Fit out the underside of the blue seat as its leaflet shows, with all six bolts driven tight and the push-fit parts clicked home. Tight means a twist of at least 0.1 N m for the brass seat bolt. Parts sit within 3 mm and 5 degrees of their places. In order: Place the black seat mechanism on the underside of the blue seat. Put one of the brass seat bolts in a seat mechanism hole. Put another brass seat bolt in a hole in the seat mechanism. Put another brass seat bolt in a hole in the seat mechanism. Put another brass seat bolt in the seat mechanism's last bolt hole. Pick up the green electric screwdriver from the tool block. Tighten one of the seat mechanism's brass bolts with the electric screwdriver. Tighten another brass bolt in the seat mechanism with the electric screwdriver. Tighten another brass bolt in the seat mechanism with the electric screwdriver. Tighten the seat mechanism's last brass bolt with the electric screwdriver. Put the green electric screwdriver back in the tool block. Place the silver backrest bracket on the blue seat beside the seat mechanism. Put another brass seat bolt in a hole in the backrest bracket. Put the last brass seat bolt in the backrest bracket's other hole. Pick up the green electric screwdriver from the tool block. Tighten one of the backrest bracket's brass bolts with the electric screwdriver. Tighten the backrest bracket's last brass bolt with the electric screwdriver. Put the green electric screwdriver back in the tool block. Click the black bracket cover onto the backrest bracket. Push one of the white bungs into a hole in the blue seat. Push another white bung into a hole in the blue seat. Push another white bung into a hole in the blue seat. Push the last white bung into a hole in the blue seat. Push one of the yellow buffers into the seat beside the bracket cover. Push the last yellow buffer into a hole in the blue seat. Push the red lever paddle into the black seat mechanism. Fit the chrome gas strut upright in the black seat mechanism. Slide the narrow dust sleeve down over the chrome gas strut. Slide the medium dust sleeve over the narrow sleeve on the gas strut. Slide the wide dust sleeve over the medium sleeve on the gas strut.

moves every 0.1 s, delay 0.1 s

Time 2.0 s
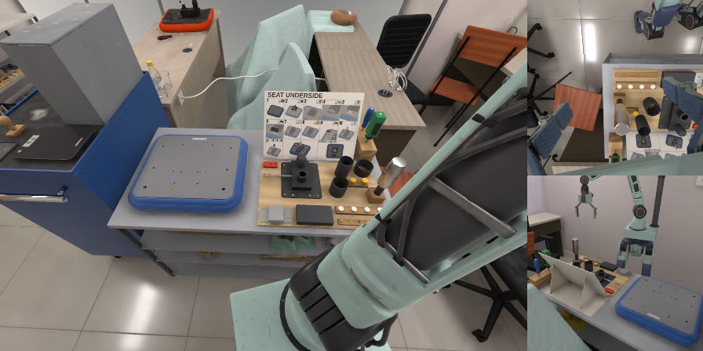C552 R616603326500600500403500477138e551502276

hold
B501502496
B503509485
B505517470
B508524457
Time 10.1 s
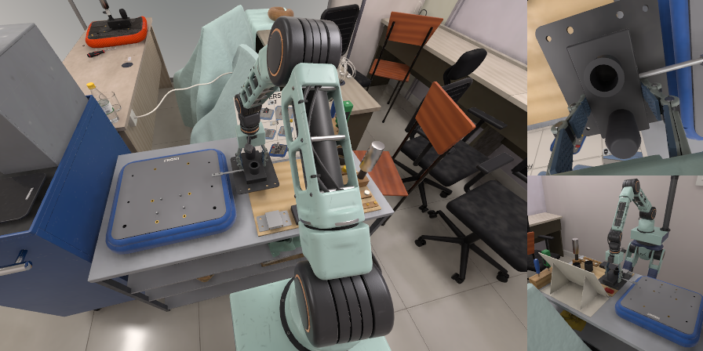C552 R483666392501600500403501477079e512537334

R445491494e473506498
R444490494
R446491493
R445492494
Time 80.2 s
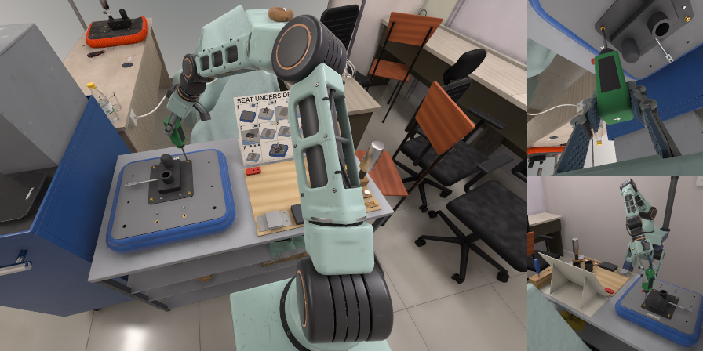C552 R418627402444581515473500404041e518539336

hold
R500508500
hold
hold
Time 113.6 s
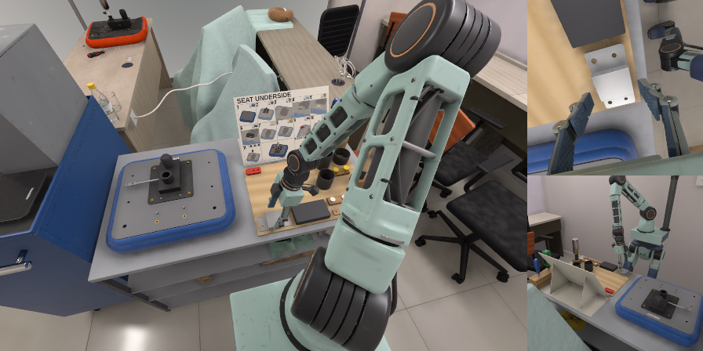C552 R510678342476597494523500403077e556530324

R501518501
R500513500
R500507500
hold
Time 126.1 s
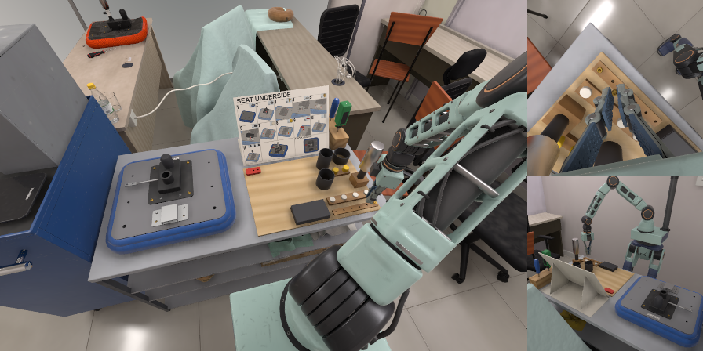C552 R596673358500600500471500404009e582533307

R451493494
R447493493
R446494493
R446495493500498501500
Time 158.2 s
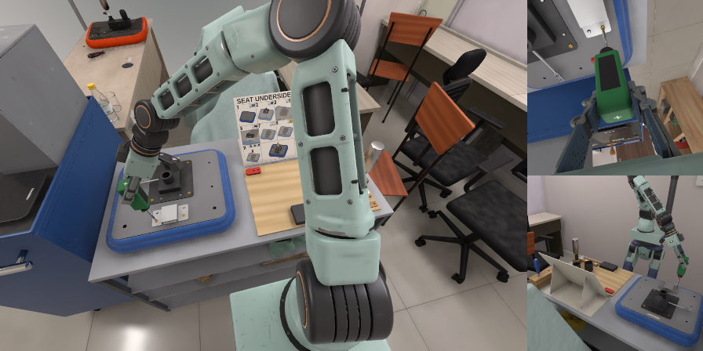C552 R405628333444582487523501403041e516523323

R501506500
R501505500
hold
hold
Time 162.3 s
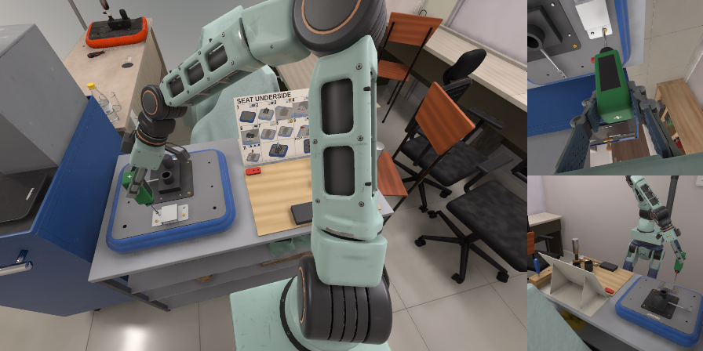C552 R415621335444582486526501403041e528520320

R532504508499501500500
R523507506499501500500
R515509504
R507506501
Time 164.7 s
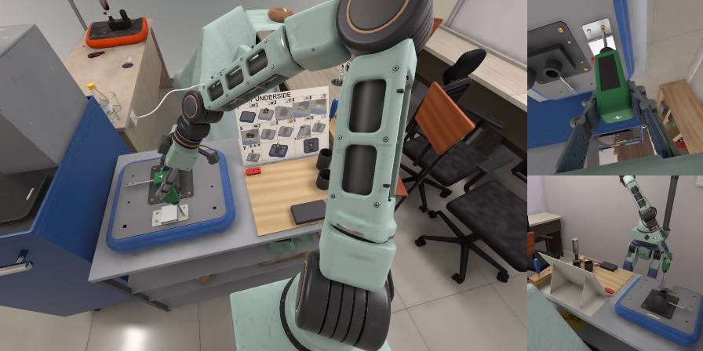C552 R428627339444581486524500403041e536522322

hold
hold
R500505500
hold
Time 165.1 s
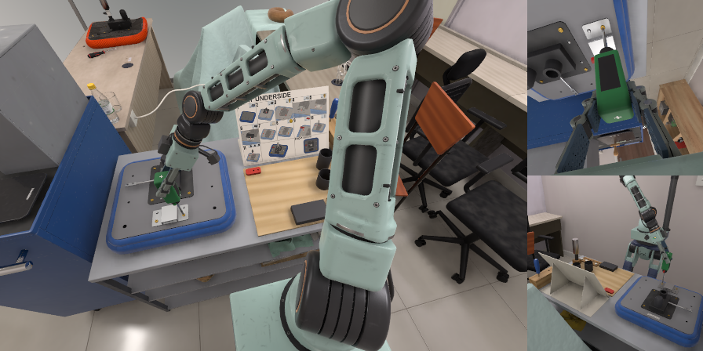C552 R428627339444581486524500403041e536522322

hold
R501504500
hold
hold
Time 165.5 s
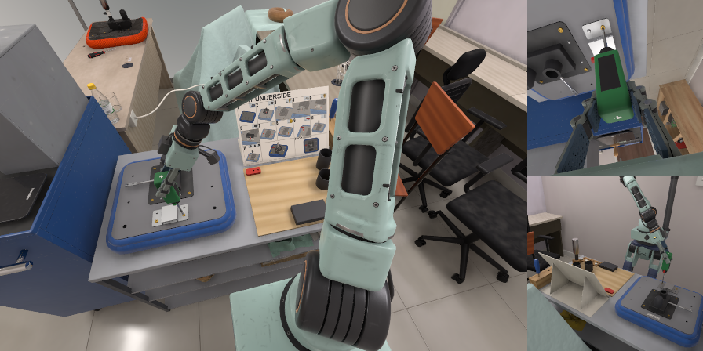C552 R428627339444581486524500403041e536522322

R500505500
hold
hold
R501504500
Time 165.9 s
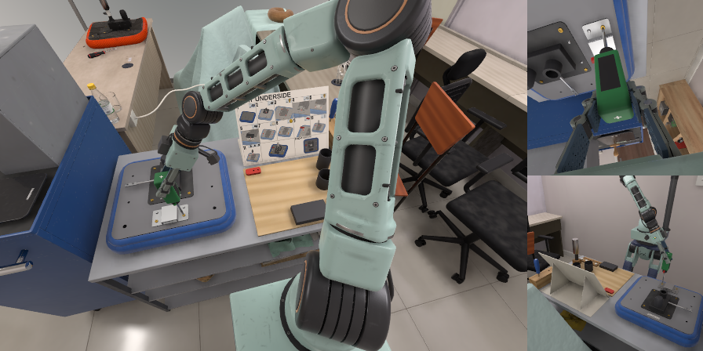C552 R428628339444582486524500403041e536522322

R501504500501501500500
hold
R500505500
hold
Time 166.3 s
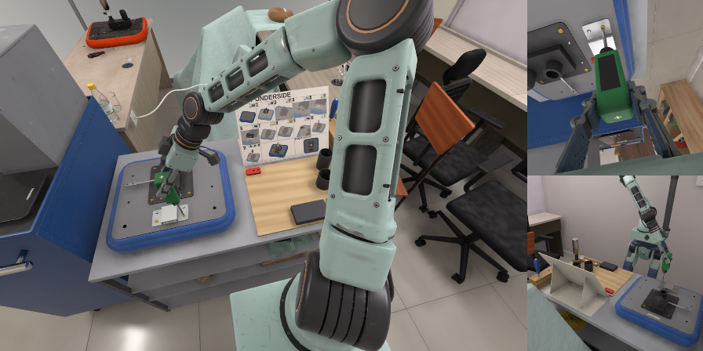C552 R428628339443581487523501403041e536522322

hold
hold
hold
hold
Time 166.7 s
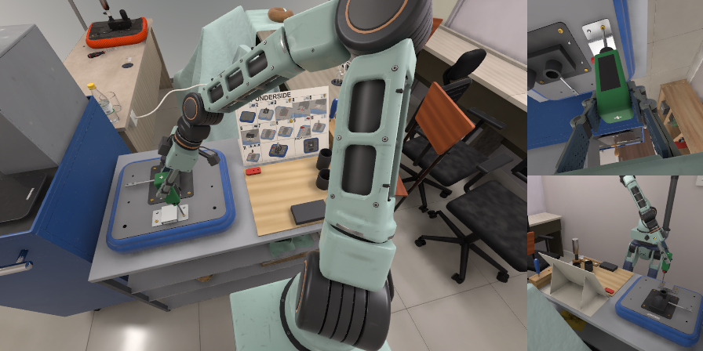C552 R428628339443581487523501403041e536522322

R501505500
hold
hold
hold
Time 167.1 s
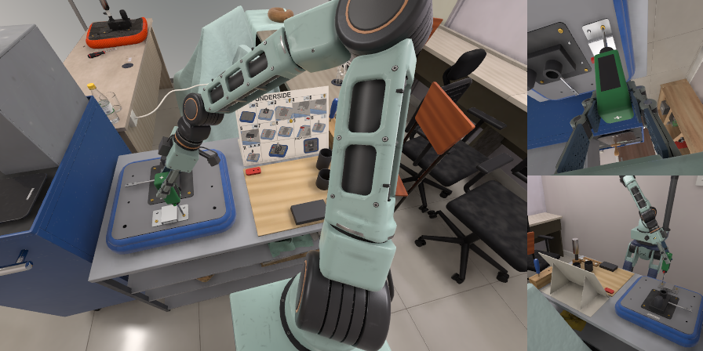C552 R428628339443581487523501403041e536522322

hold
hold
hold
hold
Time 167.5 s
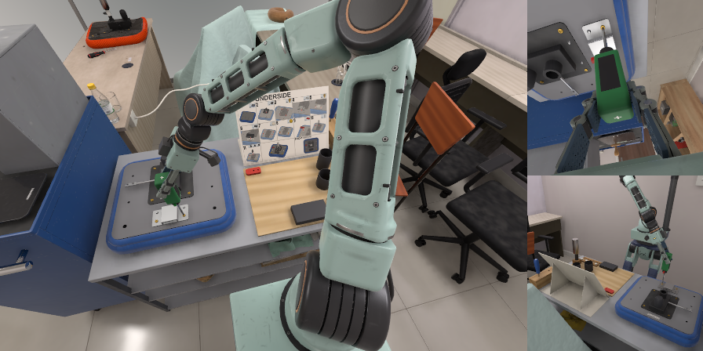C552 R428628339443581487523501403041e536522322

hold
R500505500
hold
hold
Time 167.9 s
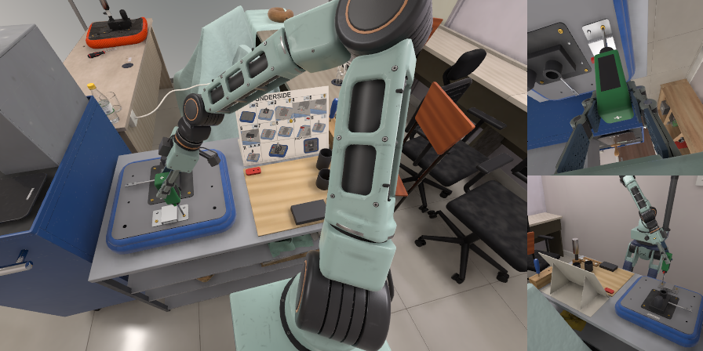C552 R428628339443581487523501403041e535522322

hold
R501504501
hold
hold
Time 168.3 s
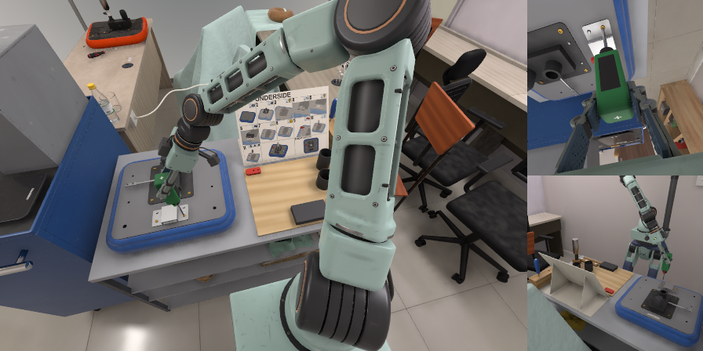C552 R428628339443581487524501403041e536522322

hold
hold
R500505501
hold
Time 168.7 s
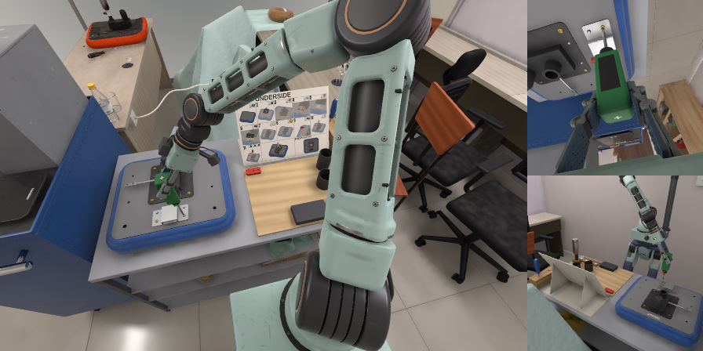C552 R428628339444581486524501403041e536523322

hold
R501505501
hold
hold
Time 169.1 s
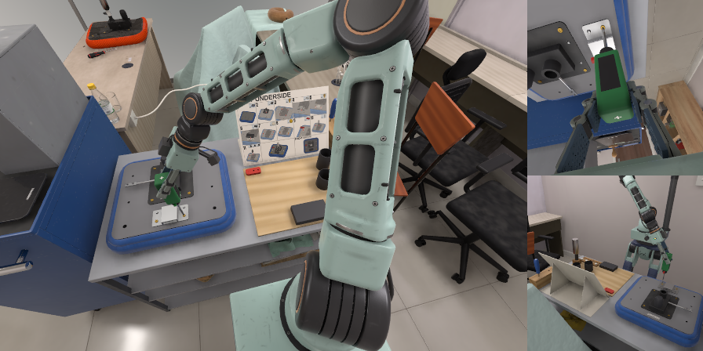C552 R428629339444581486525501403041e536523323

R501503501500501500500
R501501501500499500500
R501498500500498500500
R500494500501498499500
R500488500501498499500
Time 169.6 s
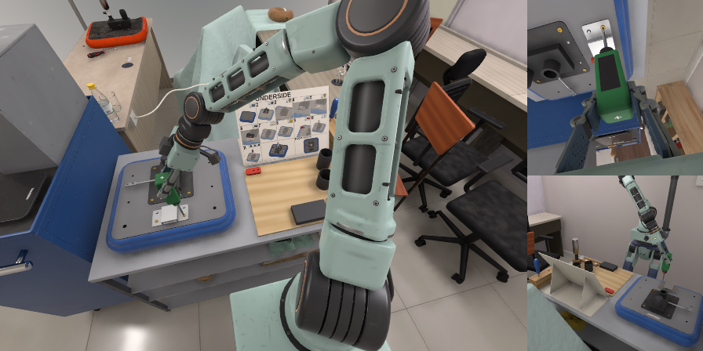C552 R428628338444581485527501404041e537523323

R500483500
R501489500
hold
hold
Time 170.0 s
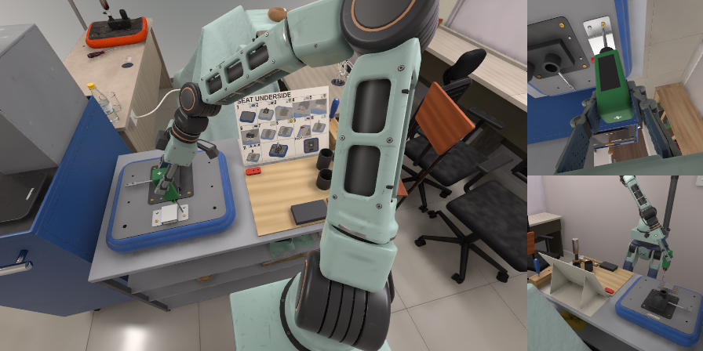C552 R428624339445582485528501404041e537521321

hold
R512496505500504500500
R526493511500507500500
R540493516500510500500
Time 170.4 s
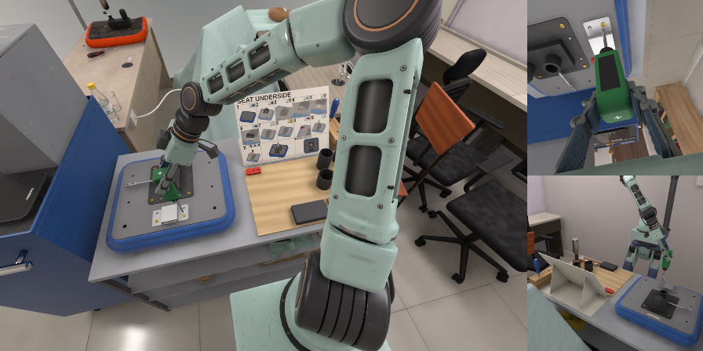C552 R432623340444582487525501403041e542519317

R547496519499511500500
R551498522500512500500
R551498522500512500500
R550499521500513500500
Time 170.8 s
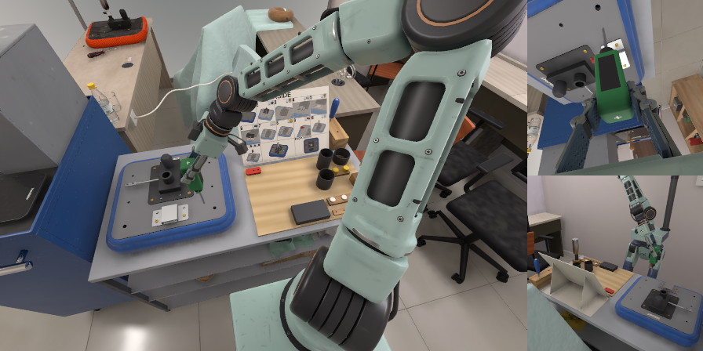C552 R452621349442581497508501400041e555516308

R550500521499513500500
R550500521499512500500
R551500522500512499500
R551500522500513499500
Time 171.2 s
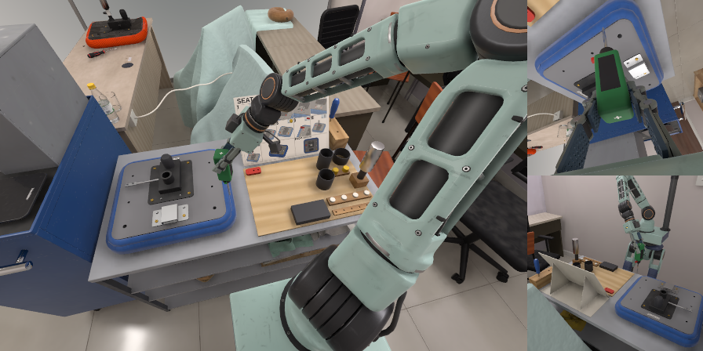C552 R474621358442581507489501401041e566516298

R550500523500513500500
R549500525500512500500
R548501526500512499500
R548501528500513499500
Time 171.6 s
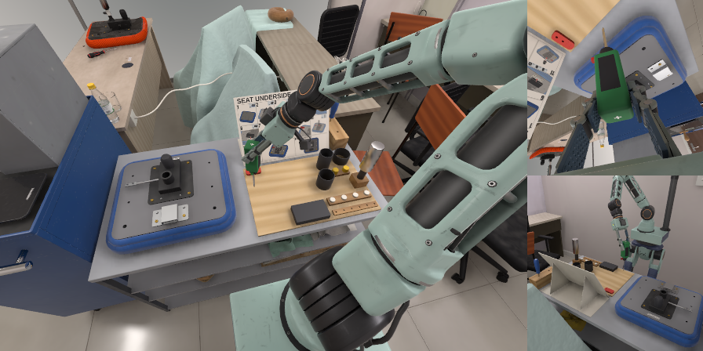C552 R495621369445581518470501405041e573517292

R548500529500513500500
R547500530500513500500
R546500531500513500500
R543500531500513499500
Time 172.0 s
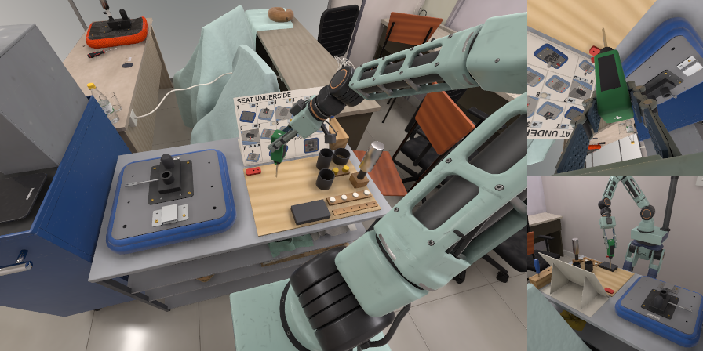C552 R516622381449581528452500412041e577519291

R543500533500513499500
R542499535500513500500
R543499536500513500500
R542500537501513499500
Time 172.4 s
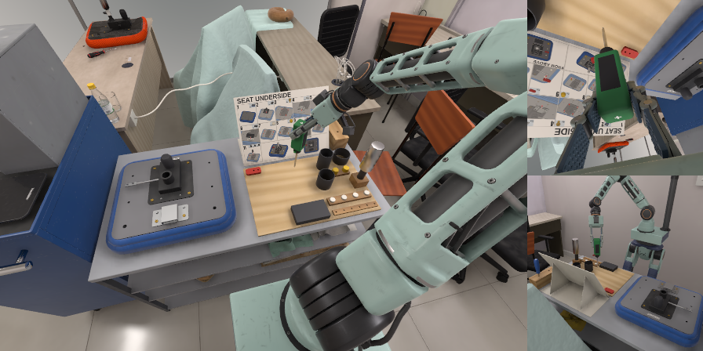C552 R534622396455582536437499423041e579523296

R539500537501513499500
R538499539501513500500
R538499540501513500500
R538500541501513499500
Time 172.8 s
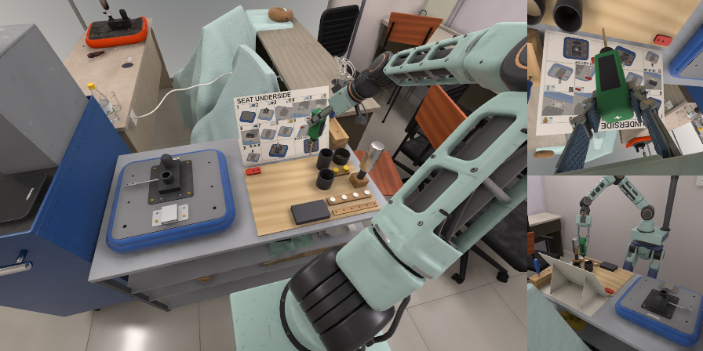C552 R551623413462582544423499436041e580528304

R537500541500513499500
R536499542500513500500
R536500541501513500500
R537500541501514499500
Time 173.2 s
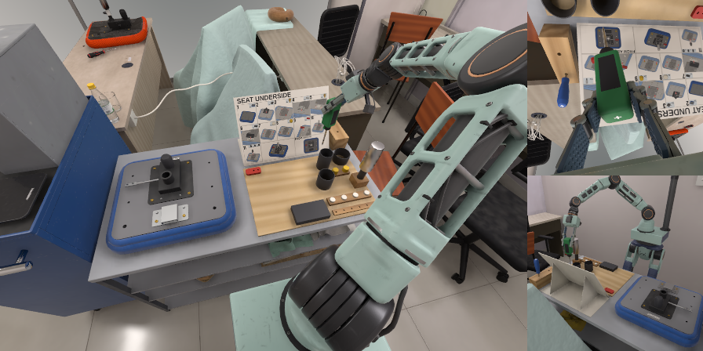C552 R568623431471582549413499451041e578537315

R536501541501513499500
R533501539501512499500
R531503536501512500500
R524504527502509500500
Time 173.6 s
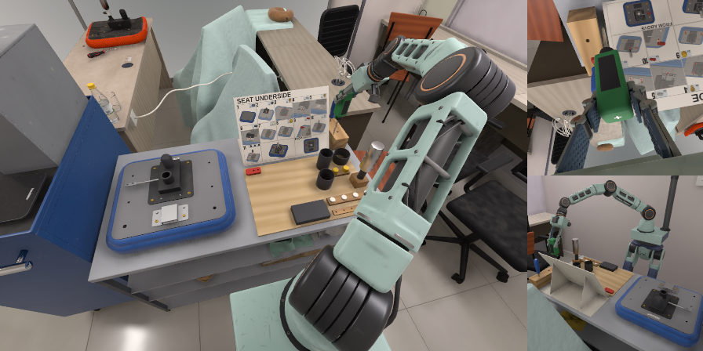C552 R583624448481582554405499468041e574551328

R516505519502507499500
R509502510501504499500
hold
hold
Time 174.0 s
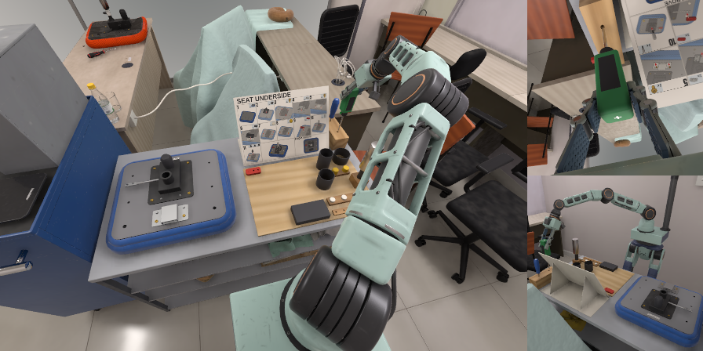C552 R589626455486582556403500476041e573558332

R499499499
R499500499
R499503500
R498506500
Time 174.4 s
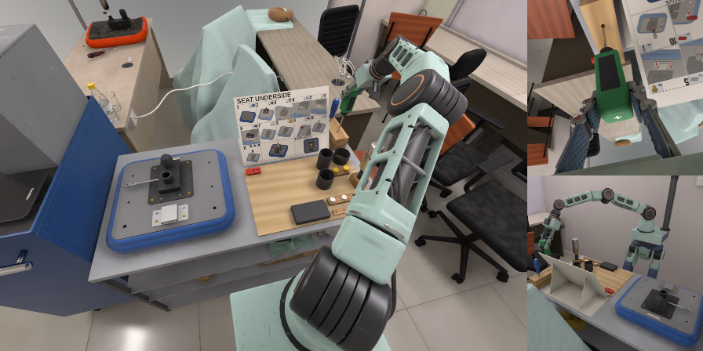C552 R589627455486582556403500476041e573558332

R498508500
R499508500
R500507500
R500506500
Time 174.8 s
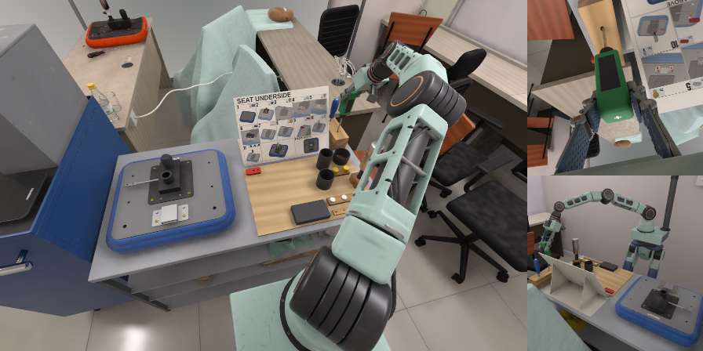C552 R588630455486582556403500476041e573559333

R500503499
R500500499
hold
hold
